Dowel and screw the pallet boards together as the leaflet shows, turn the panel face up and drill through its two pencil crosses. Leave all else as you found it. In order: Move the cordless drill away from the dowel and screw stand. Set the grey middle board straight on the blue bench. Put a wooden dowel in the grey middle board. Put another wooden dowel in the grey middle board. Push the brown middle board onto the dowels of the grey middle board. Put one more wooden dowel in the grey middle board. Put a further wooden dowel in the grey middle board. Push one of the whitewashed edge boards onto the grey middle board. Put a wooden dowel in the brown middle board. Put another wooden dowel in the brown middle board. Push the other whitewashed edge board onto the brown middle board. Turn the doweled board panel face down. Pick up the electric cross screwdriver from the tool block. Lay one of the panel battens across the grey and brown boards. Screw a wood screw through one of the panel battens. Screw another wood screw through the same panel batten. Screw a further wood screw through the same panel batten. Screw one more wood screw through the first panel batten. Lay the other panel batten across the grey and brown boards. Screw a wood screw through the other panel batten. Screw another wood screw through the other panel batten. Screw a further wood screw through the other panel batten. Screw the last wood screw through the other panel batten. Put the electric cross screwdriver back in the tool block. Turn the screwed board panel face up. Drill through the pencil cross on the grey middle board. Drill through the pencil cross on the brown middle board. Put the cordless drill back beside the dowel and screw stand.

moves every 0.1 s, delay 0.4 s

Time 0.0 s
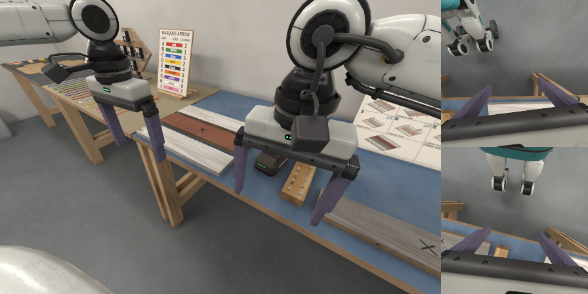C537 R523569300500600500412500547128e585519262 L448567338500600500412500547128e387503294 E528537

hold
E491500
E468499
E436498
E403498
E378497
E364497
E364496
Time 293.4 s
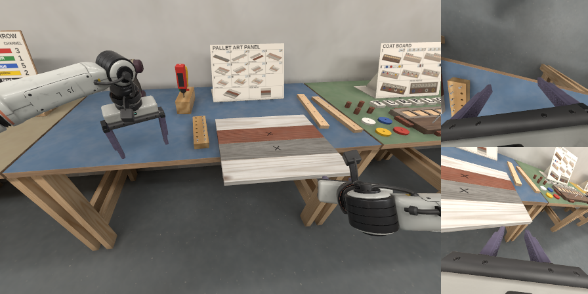C540 R587604336541558570591476467056e624535265 L436594362492598515413500450128e398533291 E500540

hold
R498500501501497497500
R495501501503492492500e501509499 Le500499500
R493502501504488489500e501514498 Le500499501
R492502501505488487500e501516498
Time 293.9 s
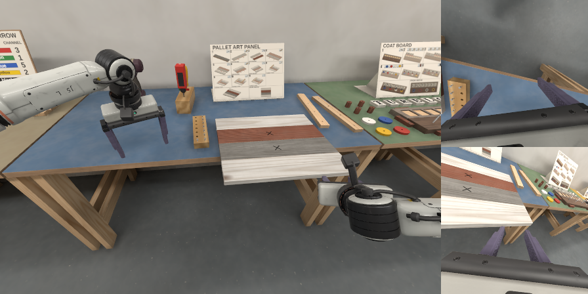C540 R587604337540556573592472471056e625535264 L436593362492598515413500450128e398532291 E500540

R490502501505488487500e500515499
R489501501505488487500e500517497
R489501501505488486500e498515499
R488501500505489486500e498514500
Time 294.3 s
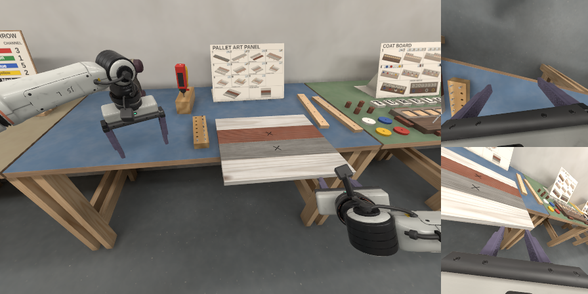C540 R585604337537549579591464480056e625539264 L436594362492598515413500450128e398532291 E500540

R486500500505489486500e498515499
R486500500505489486500e498516497
R486500500505490486500e497513500
R485501499505490486500e496511502
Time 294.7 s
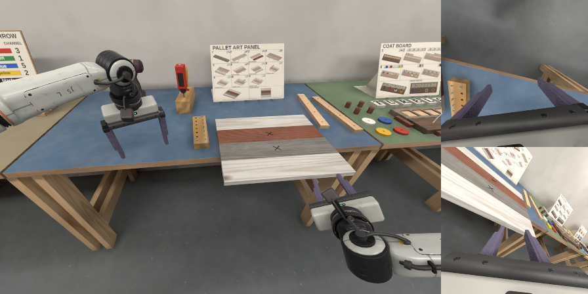C540 R580605338530534589582444494056e625546263 L436594362492598515413500450128e398533291 E500540

R485501499505490485500e497511500
R484500499505491485500e497512500
R484500499505491485500e496510501
R483500499504491485500e497510499
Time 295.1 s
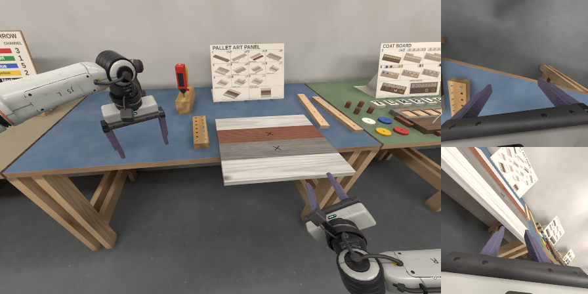C540 R574605337521521595569427501056e623552263 L436594362492598515413500450128e398532291 E500540

R483501498504492484500
R483501498504492484500
R483500498503492484500e498506499
R483500498503492484500e499507497
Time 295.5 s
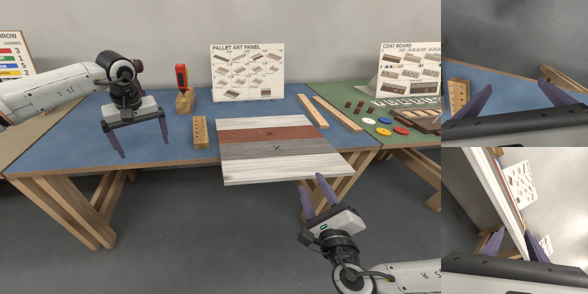C540 R568605337513511599552415503056e622557264 L436594362492598515413500450128e398532291 E500540

R483501498503493483500
R482502499503493483500
R486503503502495486500
R490507509501497491500
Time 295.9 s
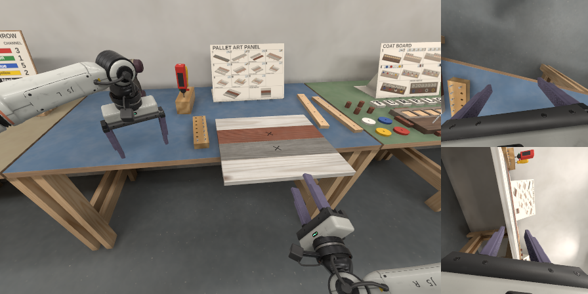C540 R559605336501503600526403503056e620560264 L436594362492598515413500450128e398532291 E500540

R493509518500498495500
R495507527
R496504533
R497502537e489497514
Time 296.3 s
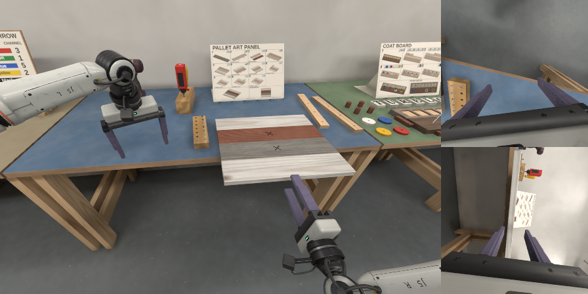C540 R552607337493500600503400500056e618562266 L436594362492598515413500450128e398532291 E500540

R497501539e488496515
R496500539e488495515
R497500538
R497500538
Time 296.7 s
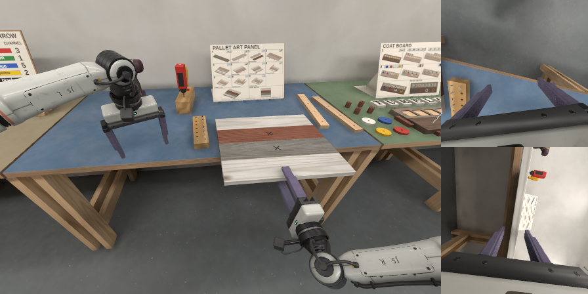C540 R550609349491500600500400500056e614563271 L436594362492598515413500450128e398532291 E500540

R497500530500500500500
R498500513
R500500502
hold
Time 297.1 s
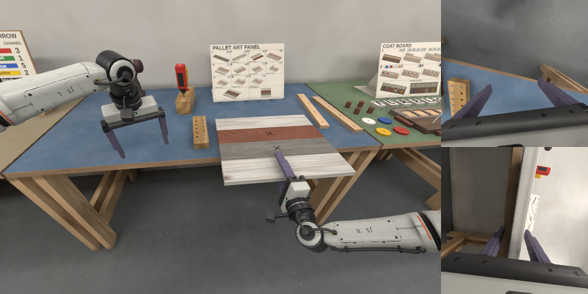C540 R549610367491500600500400500056e609561278 L436594362492598515413500450128e398532291 E500540

R500500500500500500460
R500500500500500500460
R500500499500500500460
R500500499500500500460
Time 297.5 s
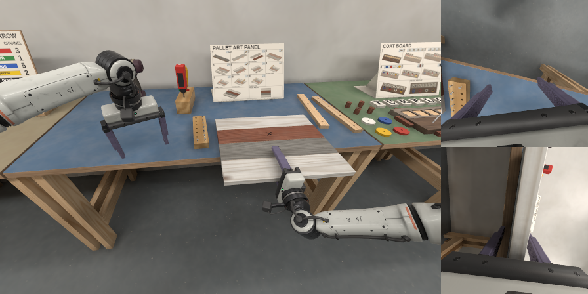C540 R548609373491500600500400500056e606561280 L436594362492598515413500450128e398532291 E500540

R500501500500500500476
hold
hold
hold
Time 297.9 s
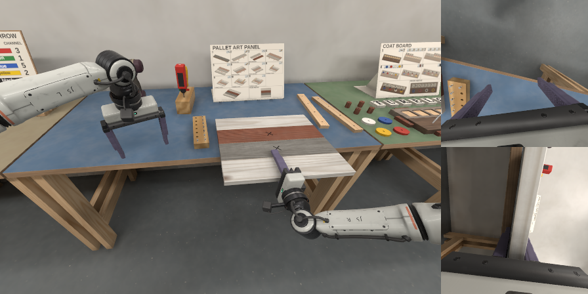C540 R548609373491500600500400500024e606561280 L436594362492598515413500450128e398532291 E500540

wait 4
R500500501
hold
hold
R499492501502500501500
R498483501504500503500
R492467500504500509500
R486453500505499516500
R481450499506499519500e500492503
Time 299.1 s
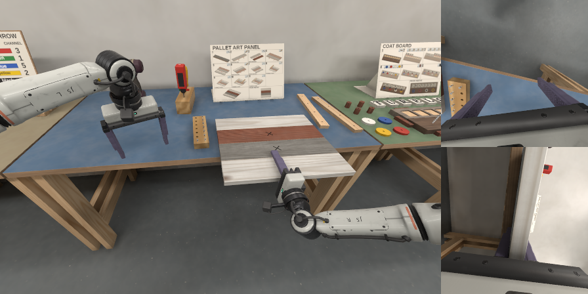C540 R548609373491500600500400500019e606561280 L436594362492598515413500450128e398532291 E500540

R478451499506498518500e497493505
R476453499505499518500e493496507
R474455499506498518500e492498507
R475458499506498518500e491500507
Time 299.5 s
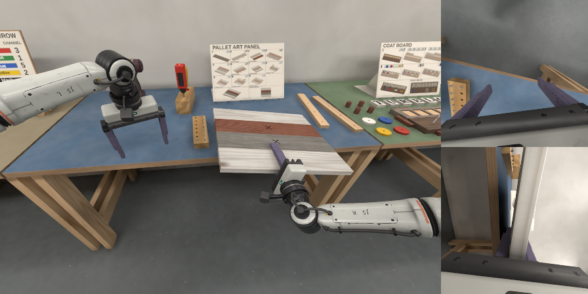C540 R544598372492501600517401502019e608558279 L436594362492599515413500450128e398532290 E500540

R477460499505498517500e490500507
R480462498505499517500e490501507
R485464499505499518500e493501505
R491466499504499519500e497500502
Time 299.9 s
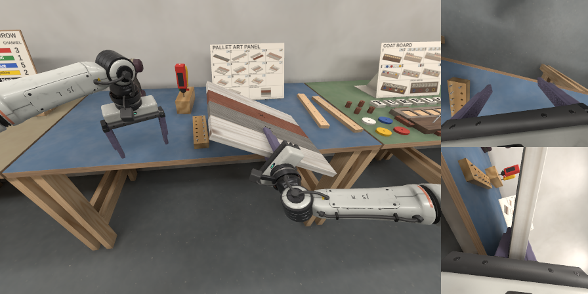C540 R535584371492501600541409504019e606555282 L436594362492599515413500450128e398532290 E500540

R499468500504499519500e503499498
R508471500503499518500
R517474501503499518500
R526476502502500519500
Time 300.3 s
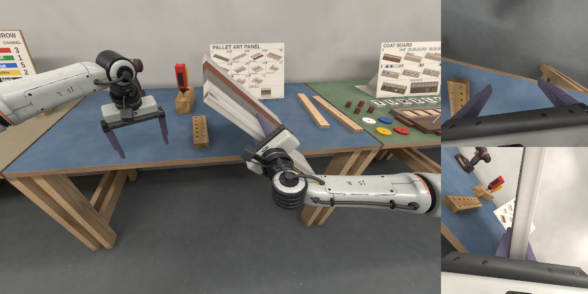C540 R526569370492501600567426506019e603553285 L436594362492599515413500450128e398532290 E500540

R531478502502500519500
R534481502501500518500
R536484503501500518500
R537487503501500518500
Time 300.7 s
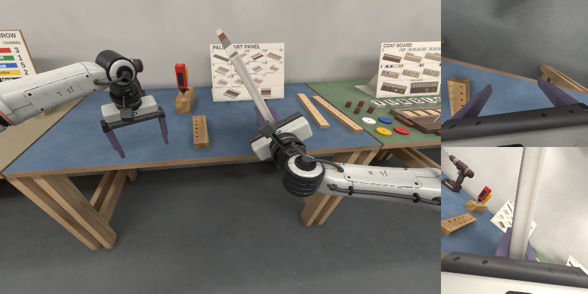C540 R531559371491499600585448508019e607552282 L436594362492599515413500450128e398532290 E500540

R537490503500500518500
R538493503500500519500
R538495503500500519500
R538498503500500518500
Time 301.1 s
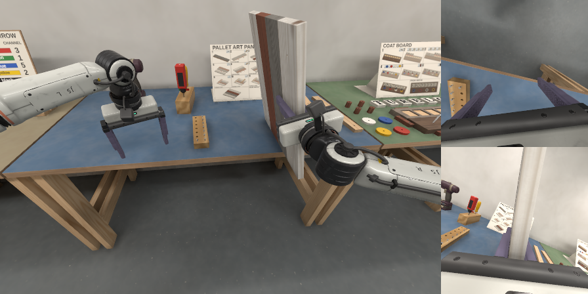C540 R547552373491499600596475509019e618550272 L436594362492599515413500450128e398532290 E500540

R537499503500500518500
R537502503499500519500
R537505502499500519500e508497480
R537507502499500518500e507495482
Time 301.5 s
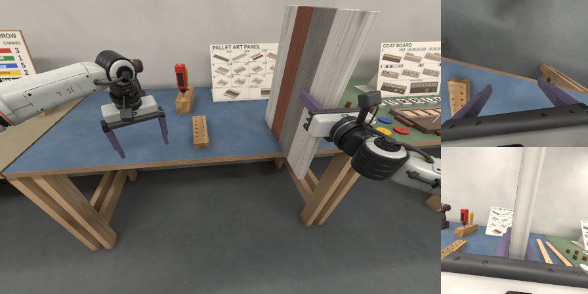C540 R564551374491498600600503509019e626549259 L436594362492599515413500450128e398532290 E500540

R538509503500501516500
R535510502500501516500
R533512502500500516500
R528513501500500516500
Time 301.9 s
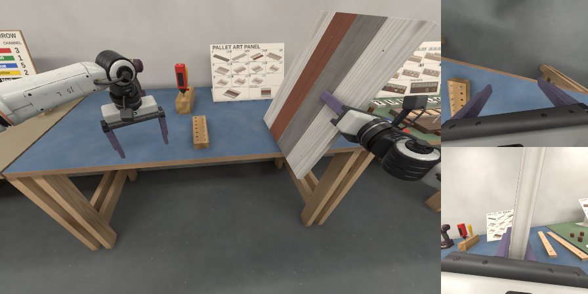C540 R580554376490498599594533510019e631547249 L436594362492599515413500450128e398532290 E500540

R521515501500500517500
R507517500501500518500
R494517499501500517500
R480517498501500517500
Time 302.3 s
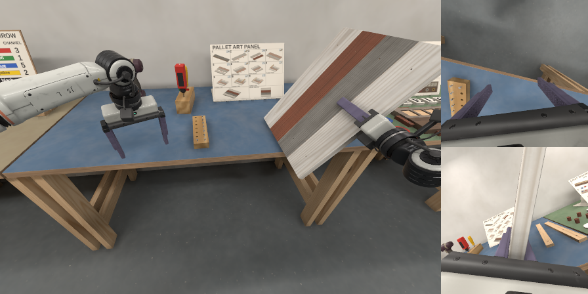C540 R595561377490498600581558509019e633548243 L436594362492599515413500450128e398532290 E500540

R469519497502499518500
R460521496503499518500
R457521496503498518500
R456521496503498518500e482531515
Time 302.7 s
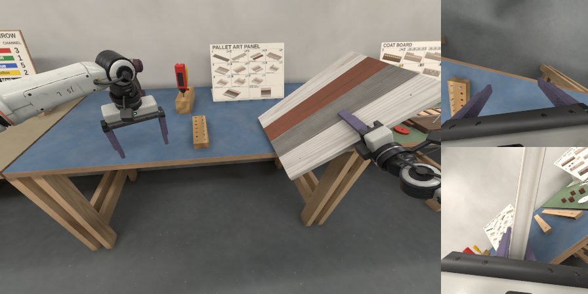C540 R597572377492499600562578506019e632552242 L436594362492599515413500450128e398532290 E500540

R456522496504499519500e479533514
R459523496505500519500e475537512
R462526496504499519500e474536509
R469527496503499517500e475532505
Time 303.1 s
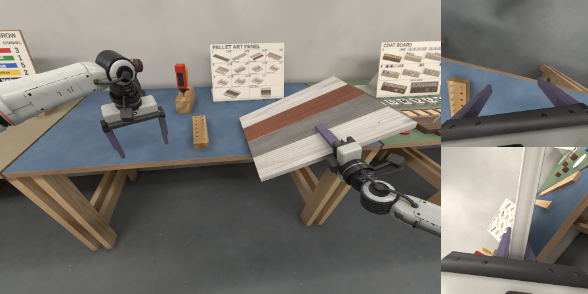C540 R581585375493500600538592503019e627563248 L436594362492599515413500450128e398532290 E500540

R476524497504500515500e477528503
R488516499504500510500e483519502
R495508499503500504500e491510500
R500501499503500501500e496504500
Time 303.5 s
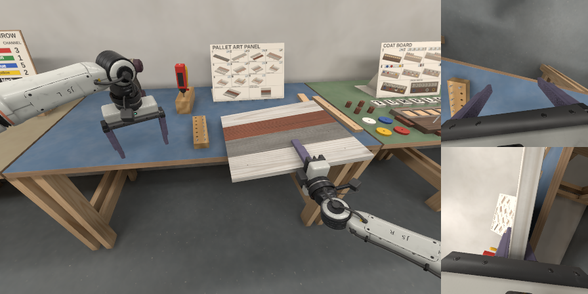C540 R563600374494500600511599501019e617577253 L436594362492599515413500450128e398532290 E500540

R500501499501501500500
R500500499501501500500
hold
hold
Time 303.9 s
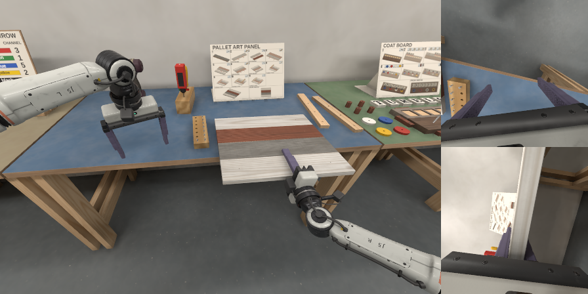C540 R558609373494500600500600500019e611584254 L436594362492599515413500450128e398532290 E500540

R500497500501500500500
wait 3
R500499500500500500521
hold
hold
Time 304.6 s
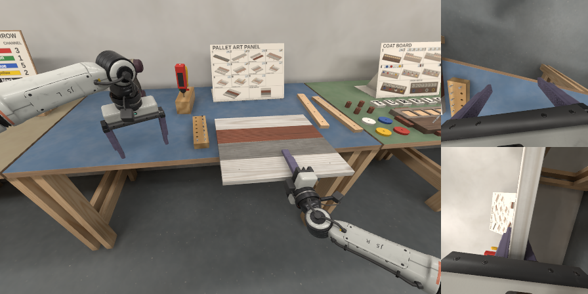C540 R558609374494500600500600500019e611585254 L436594362492599515413500450128e398532291 E500540

hold
hold
hold
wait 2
R500501498
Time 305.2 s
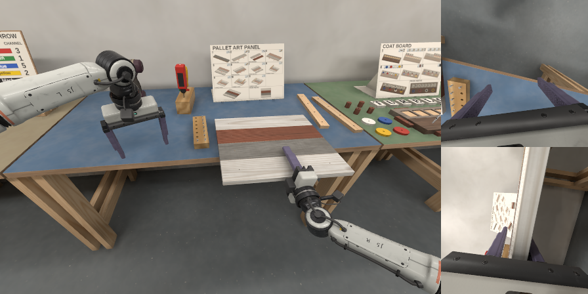C540 R558609374494499600500600501040e611585255 L436594362492598515413500450128e398532291 E500540

R501502484
R502502466
R503501455
R503500452
R500499455e515490479
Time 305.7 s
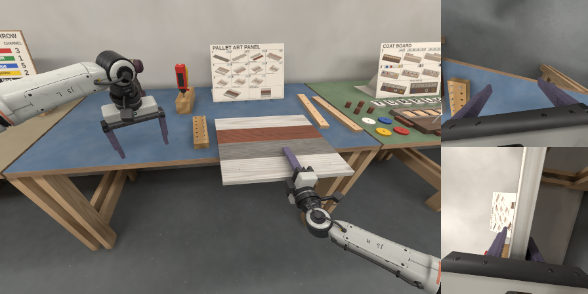C540 R558609373494500600500600500040e611585254 L436594362492598515413500450128e398532291 E500540

R496498459500498500500
R494498469501497500500
R493498480501497500500
R495499490
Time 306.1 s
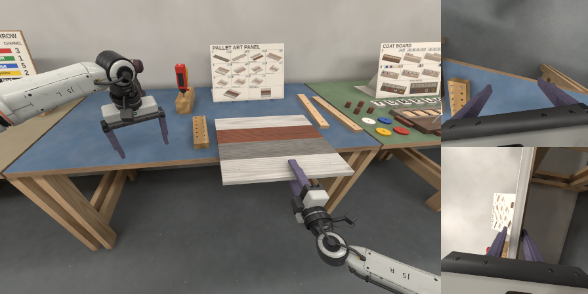C540 R559610358494500600500600500040e618582244 L436594362492599515413500450128e398532291 E500540

R498500497
hold
R500500501500500500460
hold
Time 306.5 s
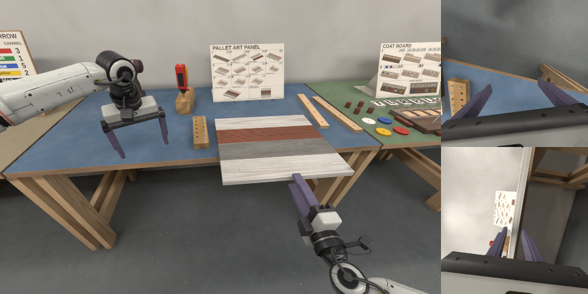C540 R558609342491500600500600500040e622579238 L436594362492598515413500450128e398532291 E500540

hold
hold
hold
hold
hold
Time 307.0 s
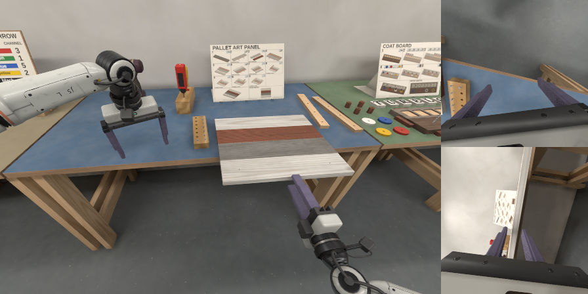C540 R557609341490500600500600500040e622579238 L436594362492598515413500450128e398532291 E500540

hold
hold
R500499501
R500500504
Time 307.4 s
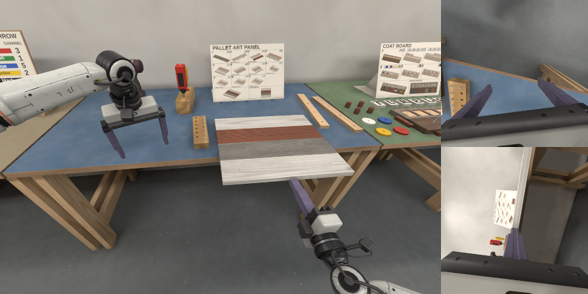C540 R557609341490500600500600500000e622579238 L436594362492598515413500450128e398532291 E500540

R499500510
R498500516
R497500524
R497500534
R496500541
R496499543e486507524
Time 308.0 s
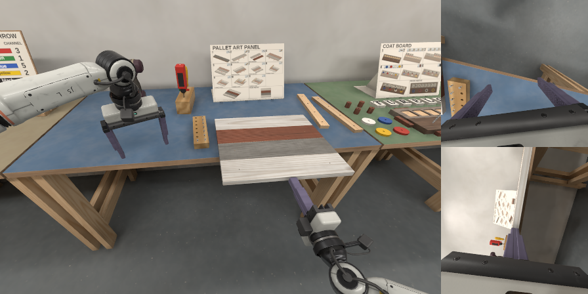C540 R556609343490500599500600500000e621579239 L436594362492598515413500450128e398532291 E500540

R495499542e485505525
R496499542e484505524
R496500538e484504521
R497500533e485503519
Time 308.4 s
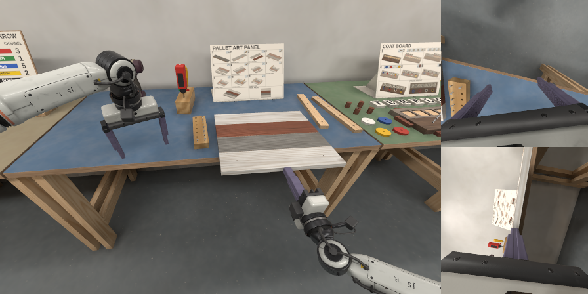C540 R555609356490500600500600500000e617583245 L436594362492598515413500450128e398532291 E500540

R497501524e490501514
R499500515
R500498505
R500494499
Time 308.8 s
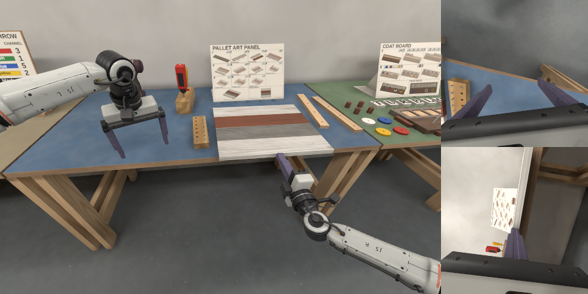C540 R553609371490500600500600500000e610585255 L436593362492598515413500450128e398532291 E500540

R501479488
R502467477
R502475481
R501490493
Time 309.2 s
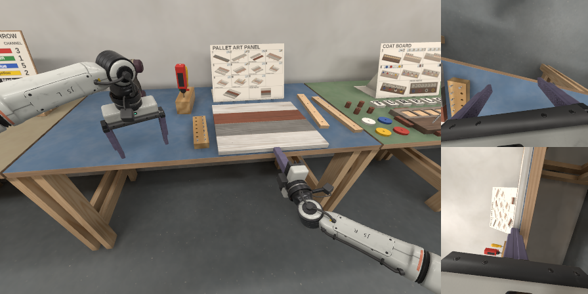C540 R553609379490500600500600500000e607586259 L436594362492598515413500450128e398532291 E500540

R500499499
hold
hold
hold
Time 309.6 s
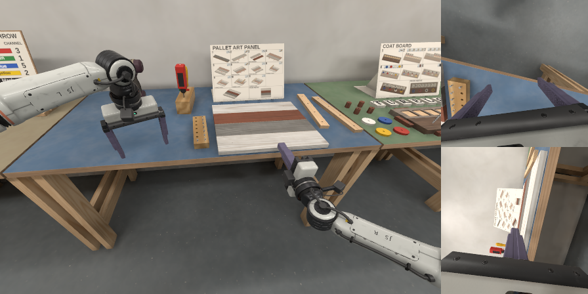C540 R553599373490500600500600500000e613581256 L436594362492598515413500450128e398532291 E500540

hold
R500500499
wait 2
R500481489 L513500486504505501472
R500461477 L527500471508510503500
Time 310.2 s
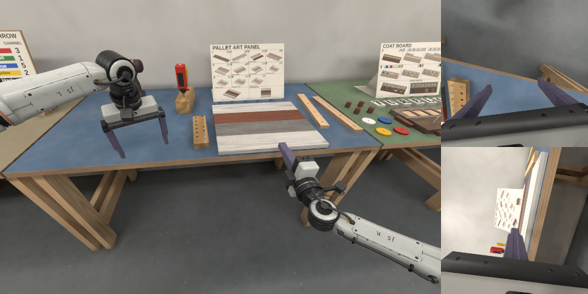C540 R553598373490500600500600500000e614581256 L436594362492598515413500450128e398532291 E500540

R501453473e520475493 L532499465510512503500
R500455474 L532499466510512502500
R500456475 L531499465510511502500
R500458476 L532497465511511502500
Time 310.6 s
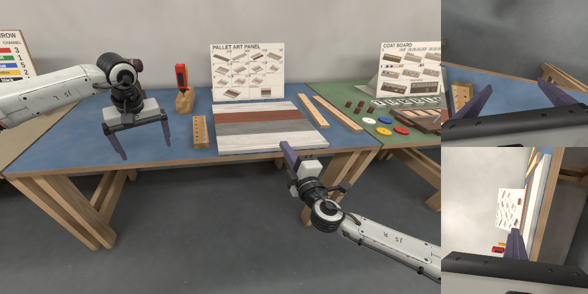C540 R553592369490500600500600500000e615580254 L440594358491598520411501455128e396532289 E500540

R500474485 L532497465511511501500
L531498464510511501500
L531498464510511502500
L529497467510510502500
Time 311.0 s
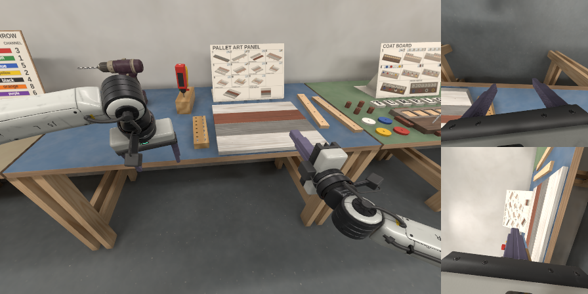C540 R553572357490500599500600500000e623569251 L454593342492592538404504472100e391532286 E500540

R500500500 L517498480506507501500
L505499494
hold
L500500500
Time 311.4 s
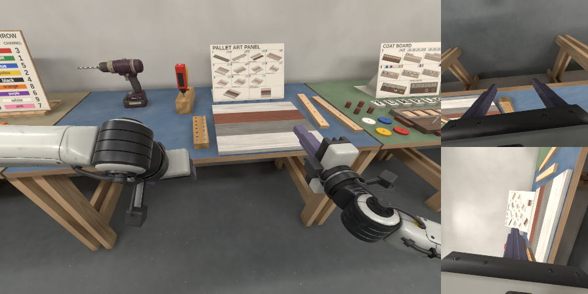C540 R553568355490500600500600500000e625566250 L466592328497585552401505487100e393532288 E500540

B501500501
B507500506
B519500515
B532501525
